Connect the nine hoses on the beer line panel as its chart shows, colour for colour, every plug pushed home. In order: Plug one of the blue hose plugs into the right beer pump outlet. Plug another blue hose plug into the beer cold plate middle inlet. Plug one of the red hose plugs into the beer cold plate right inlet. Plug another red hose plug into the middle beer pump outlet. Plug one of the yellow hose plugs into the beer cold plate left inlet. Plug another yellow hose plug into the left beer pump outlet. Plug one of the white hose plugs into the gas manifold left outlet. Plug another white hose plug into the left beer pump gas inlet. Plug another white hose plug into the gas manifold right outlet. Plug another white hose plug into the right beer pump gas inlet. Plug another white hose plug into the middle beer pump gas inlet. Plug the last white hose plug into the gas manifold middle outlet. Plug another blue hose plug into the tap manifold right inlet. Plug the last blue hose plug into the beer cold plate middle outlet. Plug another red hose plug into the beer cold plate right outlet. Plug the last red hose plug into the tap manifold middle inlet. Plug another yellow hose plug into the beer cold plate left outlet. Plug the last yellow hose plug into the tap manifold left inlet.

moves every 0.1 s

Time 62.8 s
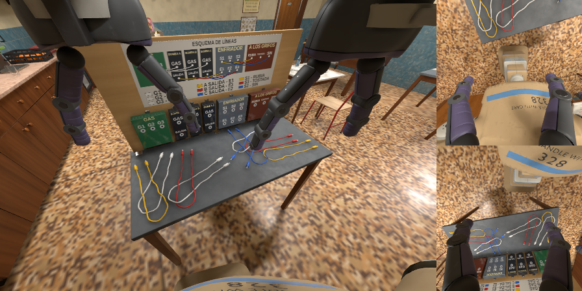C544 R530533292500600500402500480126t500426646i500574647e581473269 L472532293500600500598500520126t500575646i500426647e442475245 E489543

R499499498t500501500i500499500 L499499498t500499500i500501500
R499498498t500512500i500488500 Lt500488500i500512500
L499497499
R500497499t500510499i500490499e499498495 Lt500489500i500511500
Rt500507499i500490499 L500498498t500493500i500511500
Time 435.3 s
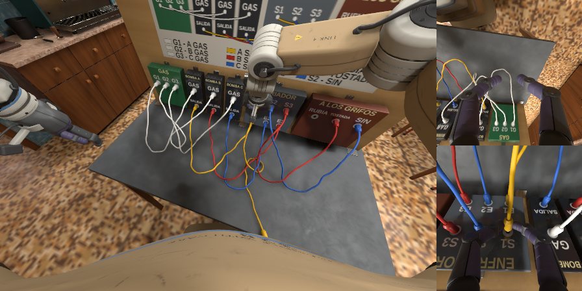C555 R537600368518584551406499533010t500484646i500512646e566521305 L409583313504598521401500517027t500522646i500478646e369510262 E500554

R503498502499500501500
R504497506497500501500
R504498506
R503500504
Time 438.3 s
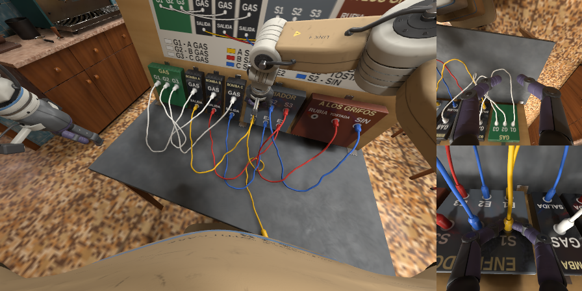C555 R539600375517586549406500533010t500485646i500512646e564523306 L409584314504598521401500517027t500522646i500478646e369510263 E500554

R501496498t500497500i500503500
R500490494t500495500i500506500
R498484488t500494500i500508500
R497480484t500496500
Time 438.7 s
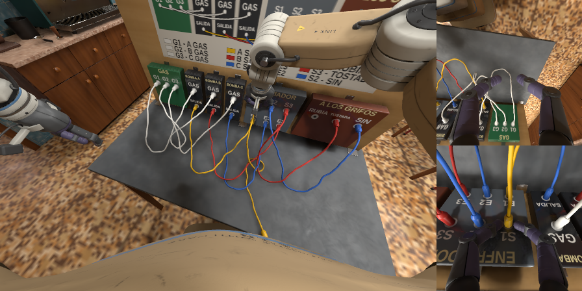C555 R539598373517585549406500533019t500480646i500516646e565520305 L409583313504598521401500517027t500522646i500478646e369510261 E500554

R496480485t500499500i500504501
R498487490
R500494495
hold
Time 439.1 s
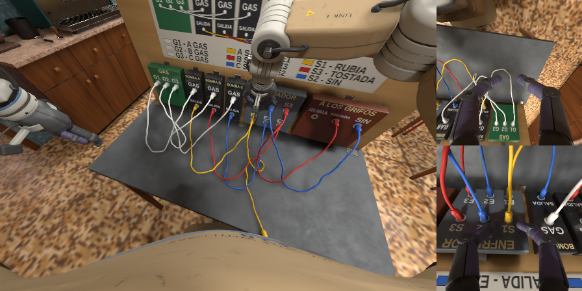C555 R537592369517585549406499533026t500478646i500521647e566516304 L409583313504598521401500517027t500522646i500478646e369510262 E500554

R501498498
hold
hold
R501501492500494500500
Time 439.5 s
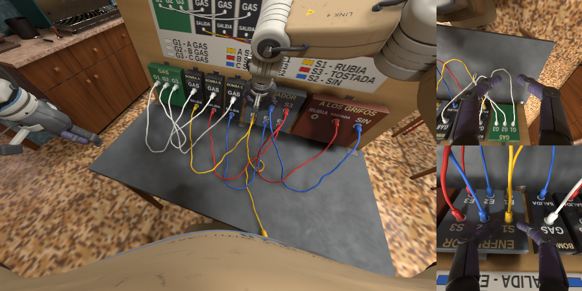C555 R537592369517585549406500533026t500478646i500521647e566516304 L409583313504598521401500517027t500522646i500478646e369510262 E500554

R502503485500486500500e522493498
R503504477500478500500e536492496
R504506470499473500500
R504507468499469500500
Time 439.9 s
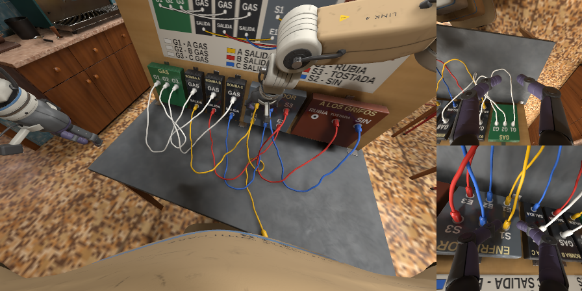C555 R537594360503585552400500505026t500478646i500521647e580513302 L409583313504598521401500517027t500522646i500478646e369510262 E500554

R503508467498467500500
R503509466498466501500
R503509466499466501500
R503508467499466500500
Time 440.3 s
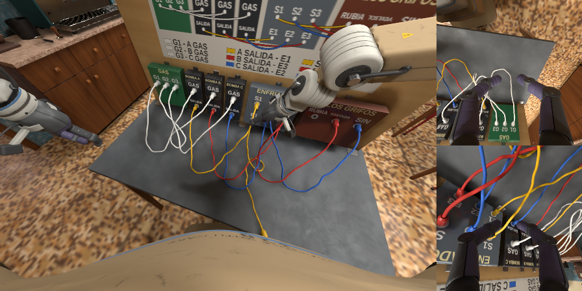C555 R537598346478586546410500457026t500478646i500521647e600516297 L409583313504598521401500517027t500522646i500478646e368510262 E500554

R503508468499467500500e533508484
R503509467499466500500e529508484
R502508467499466500500e525511486
R502508468499466500500
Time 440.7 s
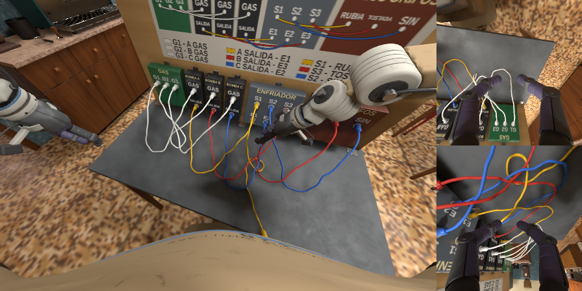C555 R538602332460587530440500420026t500478646i500521647e613520291 L409583313504598521401500517027t500522646i500478646e368510262 E500554

R502508468499466499500
R501508468499466499500
R501508469499466499500
R501508468499466500500
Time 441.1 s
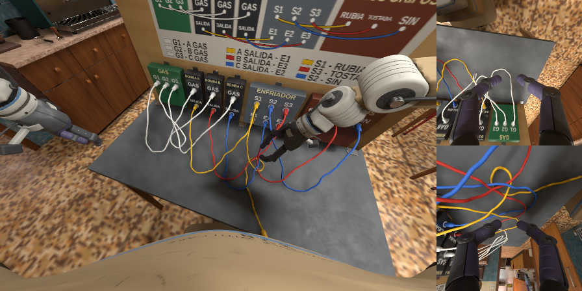C555 R538605319452587507486500401026t500478646i500521647e617523289 L409583313504598521401500517027t500522646i500478646e368510262 E500554

R500508468500466500500e494499505
R500508469500467499500e488497509
R500508468500466499500e485497511
R499508468500467499500e481497513
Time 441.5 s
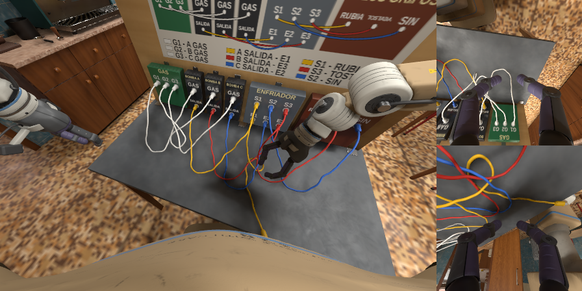C555 R538609305455588483535500406026t500478646i500521647e613523291 L409583313504598521401500517027t500522646i500478646e368510262 E500554

R499508468500466499500
R499508468500467500500
R499508467500466500500
R499508467500466499500
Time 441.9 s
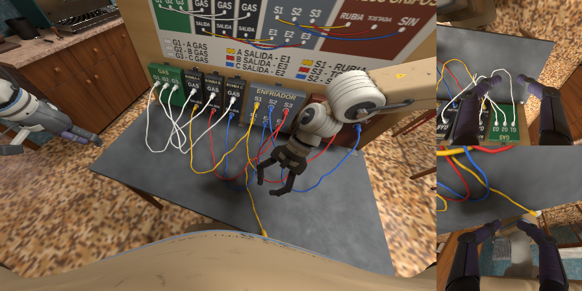C555 R538613292466588466571500430026t500478646i500521647e604522297 L409584313504598521401500517027t500522646i500478646e368510262 E500554

R498508468500467499500
R498508467501468500500e463496513
R499508466501467500500
R499509467501466500500
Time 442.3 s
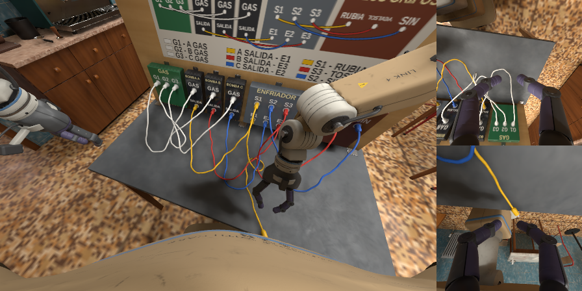C555 R537617276490589455598500478026t500478646i500521647e589520303 L409583313504598521401500517027t500522646i500478646e368510262 E500554

R498512469500468500500
R499519474500473500500
R501523481500479500500
R502519490501487500500
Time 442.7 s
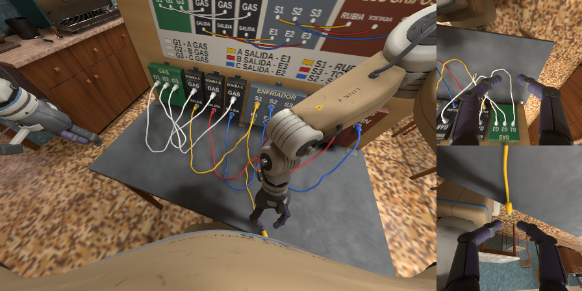C555 R537625266509589455598500519026t500478646i500521647e572525307 L409583313504598521401500517027t500522646i500478646e369510262 E500554

R501511495501493501500
R501505498
R501502498500499500500
hold
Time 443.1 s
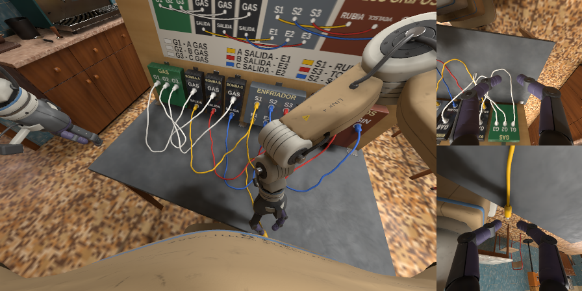C555 R538629265512589456597500525026t500478646i500521647e568528307 L409583313504598521401500517027t500522646i500478646e369510262 E500554

R500499499
hold
hold
R499507502
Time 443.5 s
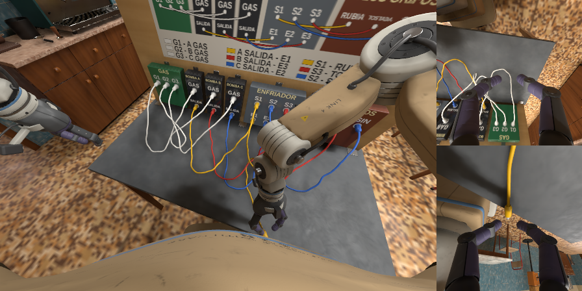C555 R537629265512589456597500525026t500478646i500521647e568528307 L409583313504598521401500517027t500522646i500478646e369510262 E500554

R498515505
R498521503501500501500
R499523500e499525502
R500518499e501522501
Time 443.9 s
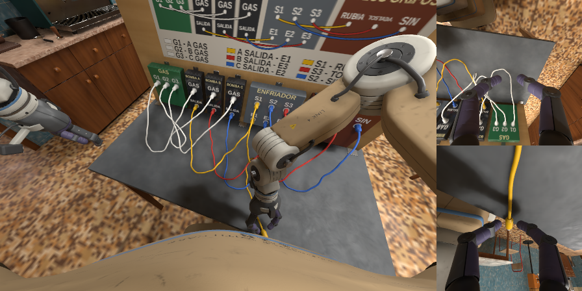C555 R536637266511589456597500525026t500478646i500521647e567536308 L409583313504598521401500517027t500522646i500478646e369510262 E500554

R502509498
R502503497
R502501495i500501500
R503501492
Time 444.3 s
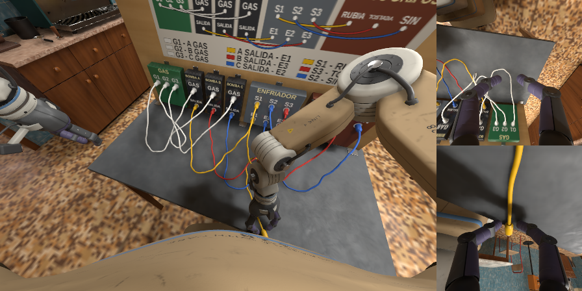C555 R537639266511589456597500525025t500479646i500520646e567538308 L409583313504598521401500517027t500522646i500478646e369509262 E500554

R503501490
R503501491t500498501i500502501
R502501494
R502501496
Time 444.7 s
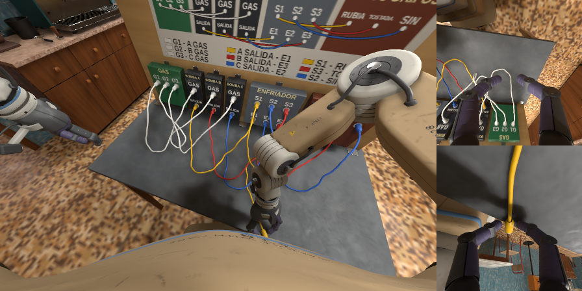C555 R537639263511589457597500525026t500478646i500520646e567539308 L409583313504598521401500517027t500522646i500478646e369509262 E500554

R502500496
Rt500501500i500503502
hold
Ri500504502
hold
R501501498t500506500i500498501
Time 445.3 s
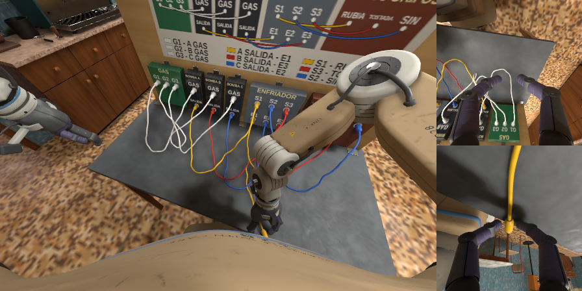C555 R537639263511589457597500525025t500478646i500520646e567539308 L409583313504598521401500517027t500522646i500478646e369509262 E500554

Ri500496501
R501501497t500506500
Rt500501499i500496500
R500502497i500495500
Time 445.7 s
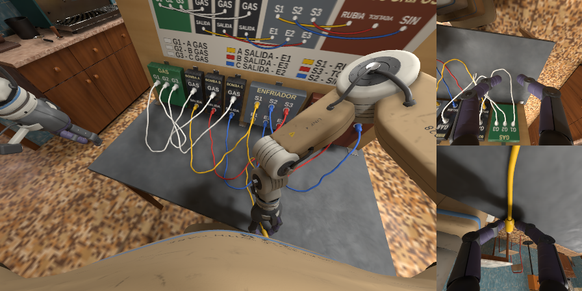C555 R538639263512589457597500525017t500483647i500518646e567539308 L409583313504598521401500517027t500522646i500478646e369509262 E500554

hold
R500502498
hold
Rt500499501i500496501
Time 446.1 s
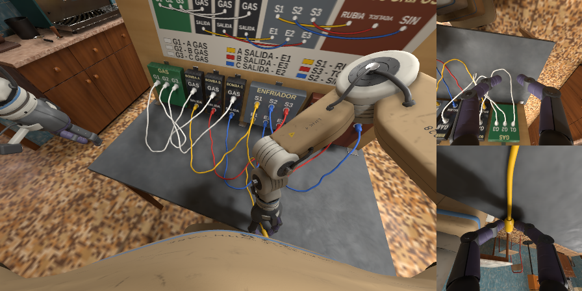C555 R538639263512589456597500525016t500483646i500516646e567539308 L409583313504598521401500517027t500522646i500478646e369509262 E500554

hold
Rt500505498i500493498
Rt500518492i500476489
Rt500528485i500463477
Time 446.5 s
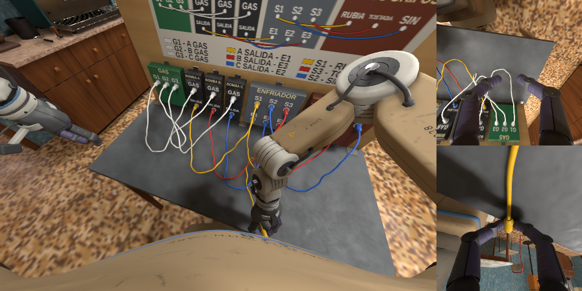C555 R537639263512589456597500525012t500484645i500513645e567539308 L409583313504598521401500517027t500522646i500478646e369510262 E500554

Rt500530484i500462475
Rt500529484
hold
hold
R502492499500501500500
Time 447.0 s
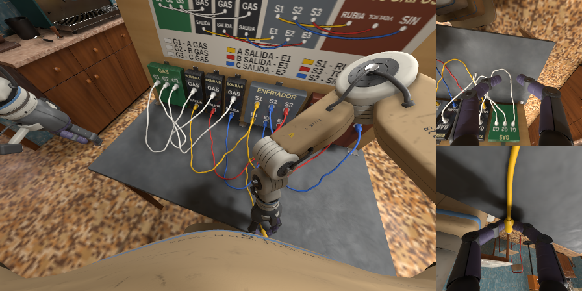C555 R537640262511589456597500525010t500486645i500512645e567540308 L409583313504598521401500517027t500522646i500478646e369509262 E500554

R504483500500502500500
R510475502500505500500t500525486i500465479
R519471505500507500500t500520491i500472486
R530474509500510500500t500514494i500481492
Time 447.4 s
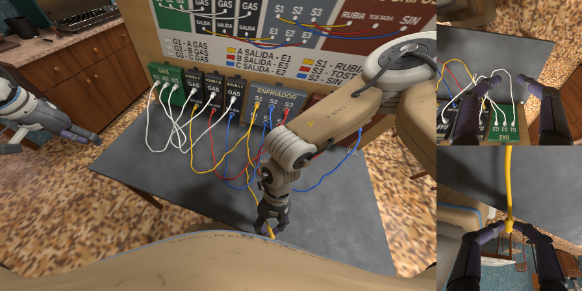C555 R542630264508589456598500519010t500486645i500512645e575532307 L409583313504598521401500517027t500522646i500478646e369509262 E500554

R539479514500515500500t500517493i500476489e564487486
R542479517500522500500t500516493i500477489e575491476
R538477517500527500500t500517492i500476488e574494466
R532474518500531500500t500520490i500472485
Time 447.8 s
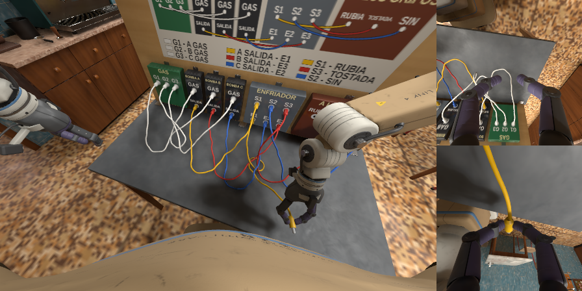C555 R557622271494590456599501489011t500485645i500512645e605527297 L409583313504598521401500517027t500522646i500478646e368510262 E500554

R527473518500533499500t500523488i500468482
R524472517500533499500t500526486i500465479
R522472517500533499500t500528484i500462475
R521474518500533499500
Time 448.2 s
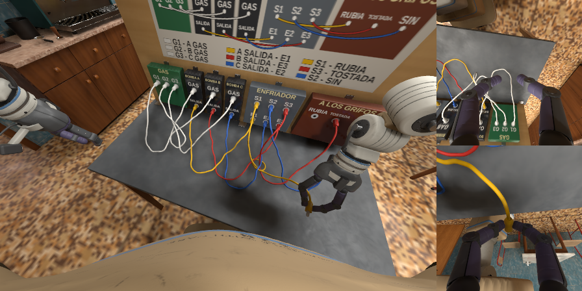C555 R567610279474590464582501443010t500486645i500512645e627523278 L409583313504598521401500517027t500522646i500478646e368510262 E500554

R519477520499533499500e525508464
R517479522499533500500e519509468
R514481523500533499500
R511483524500533499500
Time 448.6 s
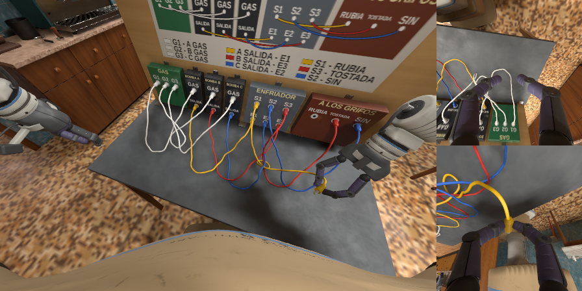C555 R573601289460590480545500411010t500486645i500512645e636526262 L409583313504598521401500517027t500522646i500478646e368510262 E500554

R510484525500533499500
R510485526500532499500t500523488i500469482
R509485526500533499500t500517492i500476488
R509485526501533499500t500514494i500481491
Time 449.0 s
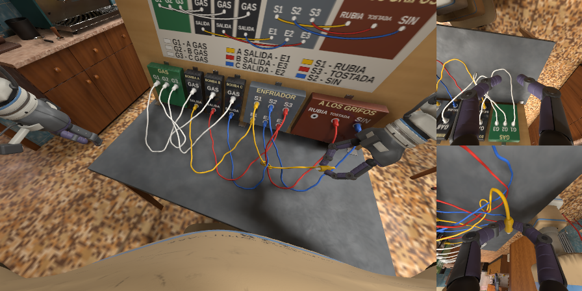C555 R578595301456590500498500400010t500485645i500512645e639528256 L409583313504598521401500517027t500522646i500478646e368510262 E500554

R508486525501533500500t500513494i500482492
R507490524500533500500t500515494i500480491
R507493524500533499500t500514494i500482492e499496503
R506497523500534499500t500515493i500480491e498493505
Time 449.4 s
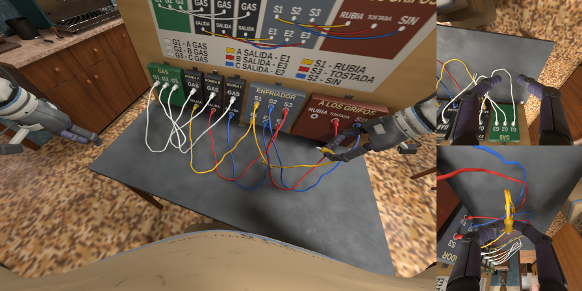C555 R581591313462590521452500413011t500485646i500512645e639528255 L409583313504598521401500517027t500522646i500478646e368510262 E500554

R505500522501534499500e496493509
R504502521501533500500t500518491i500476488e494492513
R504502522500534500500t500521490i500472485
R505503521500534500500t500523488i500469482
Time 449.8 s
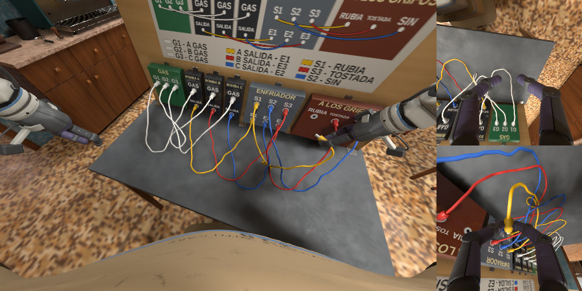C555 R584592323477590536416500446010t500485645i500512645e637525260 L409584313504598521401500517027t500522646i500478646e368510262 E500554

R504503522500533499500t500526486i500465479
R504503522500533499500t500523488i500469482e480483532
R504503523501534500500t500526486i500465479e475483534
R506505527501534500500t500528484i500462475e472485535
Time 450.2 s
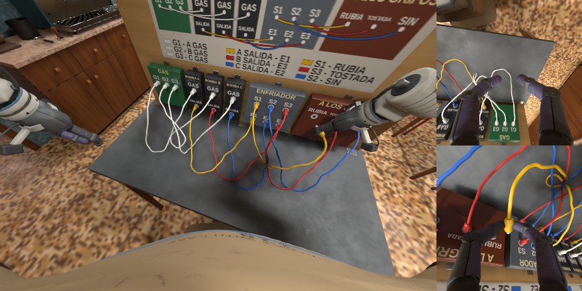C555 R586594334497591542400500493010t500486645i500512645e629519272 L409583313504598521401500517027t500522646i500478646e368510262 E500554

R507509529500532500500e469492537
R507511528500525500500
R507511524501518500500
R506508516501510499500
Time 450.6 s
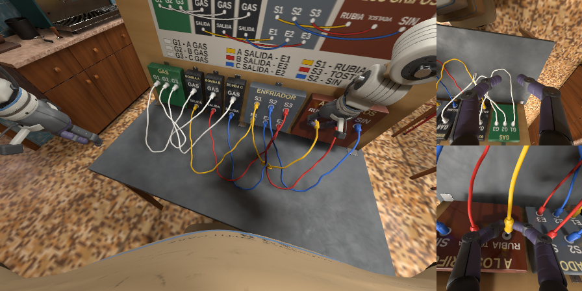C555 R589598344512591540404500528009t500486645i500512645e619517284 L409584313504598521401500517027t500522646i500478646e368510262 E500554

R504504509500505499500
R502501503t500526486i500465479
R501500500t500520490i500472485
Rt500514494i500481491
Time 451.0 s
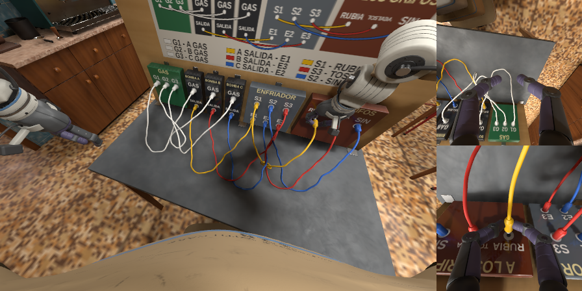C555 R591600348515591539406501534010t500486645i500512645e617518287 L409583313504598521401500517027t500522646i500478646e368510262 E500554

Rt500513495i500483493
R500499499
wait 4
R500499499
hold
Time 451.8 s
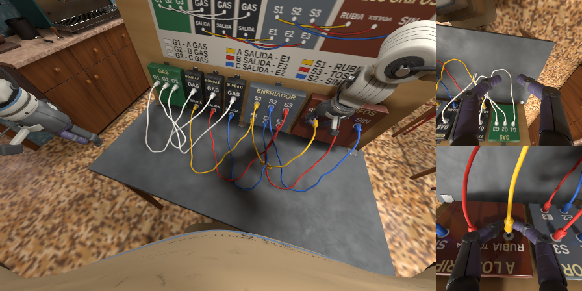C555 R591601348515591539406501534011t500485646i500512646e617518287 L409583313504598521401500517027t500522646i500478646e368510262 E500554

hold
R502498504501500501500
R503497508
R503498507501500500500
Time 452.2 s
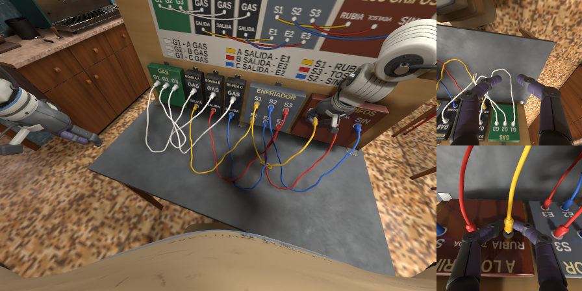C555 R591600351514590540406500534011t500485646i500512646e617519287 L409583313504598521401500517027t500522646i500478646e368510262 E500554

R502500505
R502501504
R501499502
R501498501
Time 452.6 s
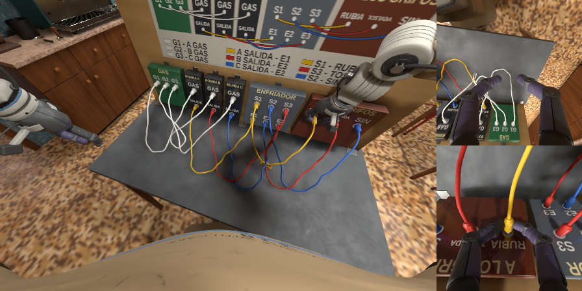C555 R592601353514590540406500534011t500485646i500512646e616519288 L409583313504598521401500517027t500522646i500478646e368510262 E500554

R501498501
Rt500515493i500481491
Rt500518491i500476488
Rt500521489i500472485
Rt500523487i500469482
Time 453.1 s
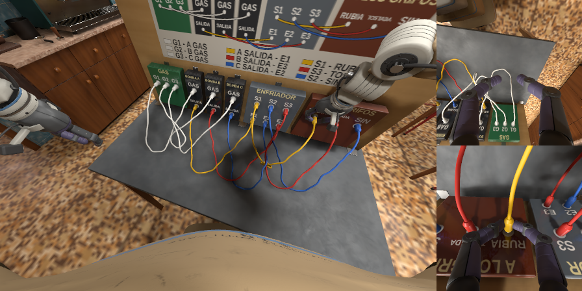C555 R592601353514590540406500534010t500486645i500512645e616519288 L409583313504598521401500517027t500522646i500478646e368510262 E500554

Rt500526486i500465479
Rt500528484i500462475
R501499501
R502499503
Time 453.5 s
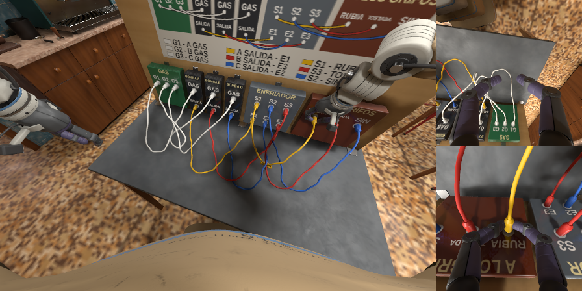C555 R592601353514590540406500534009t500486645i500512645e616519288 L409583313504598521401500517027t500522646i500478646e368510262 E500554

R502498505
R503498506
R503499506
R503498506
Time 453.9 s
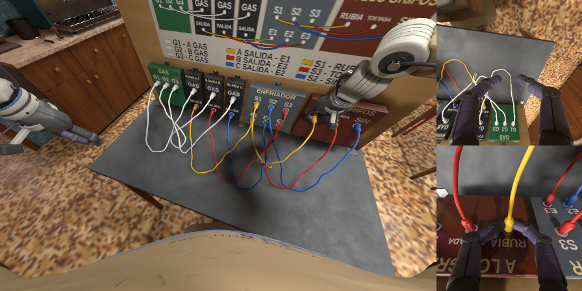C555 R593601355514591540406500534009t500486645i500512645e616519289 L409583314504598521401500517027t500522646i500478646e368510263 E500554

R503498508
R504499509
R504499510
R504499509
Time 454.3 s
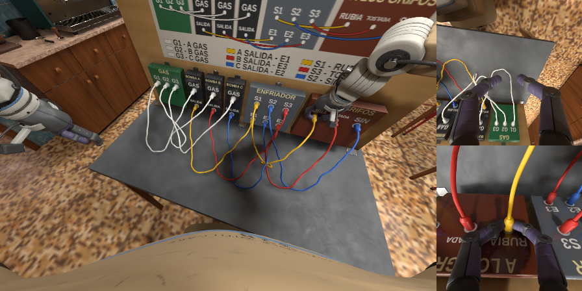C555 R593601357514591539406500534009t500486645i500512645e615520290 L409584314504598521401500517027t500522646i500478646e369510263 E500554

hold
R502498505
hold
hold
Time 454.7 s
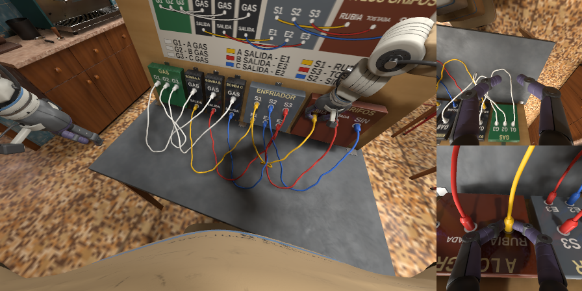C555 R593601357514591540406500534009t500486645i500512645e615520290 L409584314504598521401500517027t500522646i500478646e369510263 E500554

R502498505
hold
Rt500524487i500467480
R501498503t500510496i500485494
R500498500t500499500i500501500
R500498499t500498500i500503500
Rt500496500i500505500
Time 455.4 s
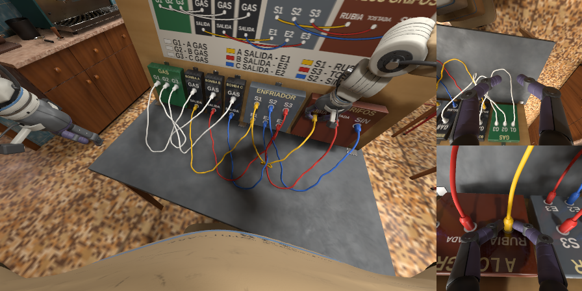C555 R593601356515590540406500534014t500483645i500514645e615520289 L409584314504598521401500517027t500522646i500478646e368510262 E500554

R499493494
R497485488
R496480485t500499500i500503501
R495480485t500498500i500503501
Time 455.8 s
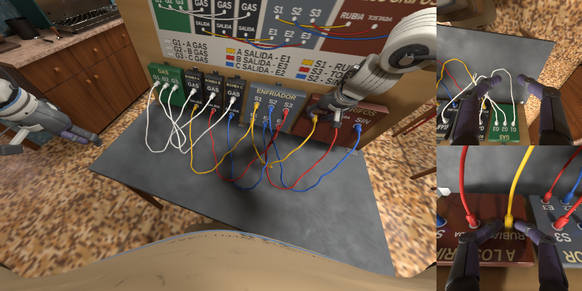C555 R592596352514590541406500534020t500480645i500517645e617517286 L409583313504598521401500517027t500522646i500478646e368510262 E500554

R496485489i500503501
R498493494i500503501
R500497498t500499501
hold
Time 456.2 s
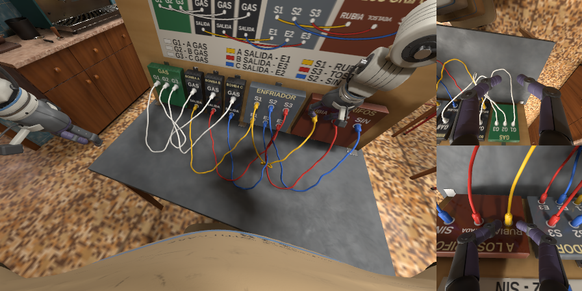C555 R591592350515590541406500534025t500478646i500521647e617515285 L409583313504598521401500517027t500522646i500478646e368510262 E500554

hold
hold
R500496490498496501500e503496495
R500494480496492501500
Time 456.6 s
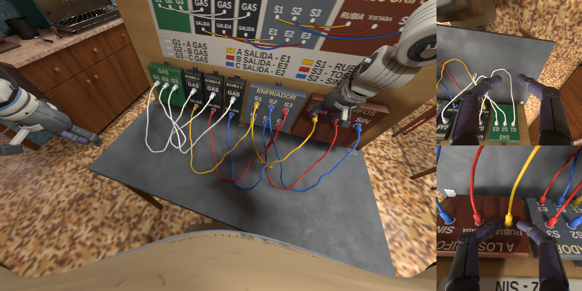C555 R591591347512591540405500531026t500478646i500521647e618514284 L409583313504598521401500517027t500522646i500478646e368510262 E500554

R500491469494487501500
R499489461493483502500e518493475
R499488456491481502500e518491472
R498488455490480501500e514494476
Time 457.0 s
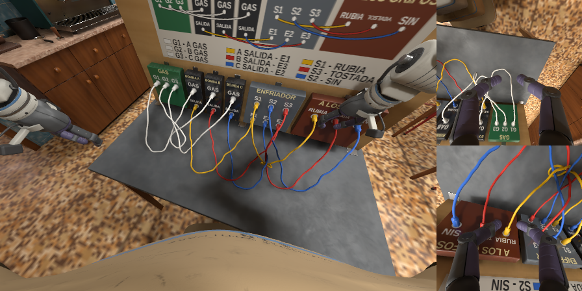C555 R590588334503594533401500510026t500478646i500521647e625512274 L409583313504598521401500517027t500522646i500478646e368510262 E500554

R498488457490480500500e511495479
R498489462492483500500e507492481
R499492472494488499500e503492487
R499494480495491499500
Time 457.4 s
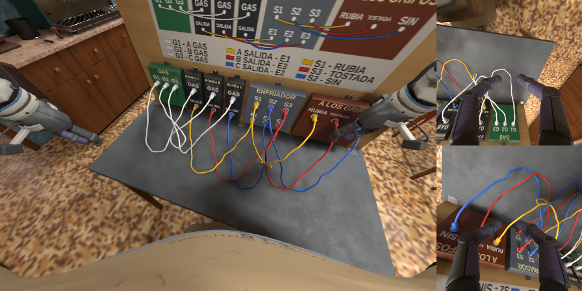C555 R589584317497597523401500484026t500478646i500521647e629509265 L409583313504598521401500517027t500522646i500478646e368510262 E500554

R500496490
hold
R500499499
hold
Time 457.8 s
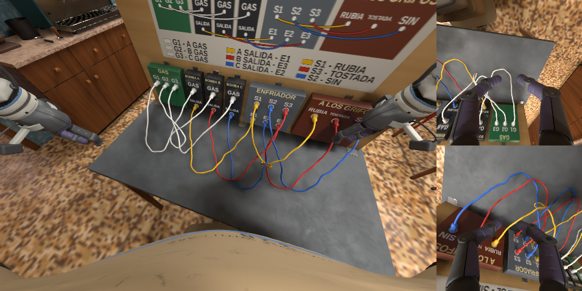C555 R589583316496598521402500482026t500478646i500521647e629509264 L409583313504598521401500517027t500522646i500478646e368510262 E500554

hold
hold
hold
hold
